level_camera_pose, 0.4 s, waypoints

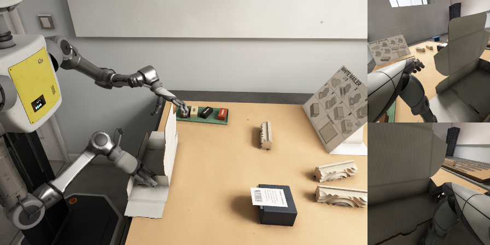R -171 787 783, 43 86 28, 66 -8 -74, 104, tips 8 -20 128, 27 117 132, 5 128 128, -8 117 129. L -90 686 1051, 0 91 -43, -94 15 31, 104, tips 6 36 117, 25 -138 117, 6 -138 118, -11 -138 113. Base. Camera 805, -1 56 83, 100 2 0
R457697446543586528566492426104t500500500i500500500m500500500r500500500 L478671513500591457406515531104t500500500i500500500m500500500r500500500 B500500500

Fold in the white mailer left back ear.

R457699446541586532567495426104i498501499m501491503r497497502 L480682515501590457404512525104t501483511i500513510m500513510r500513511
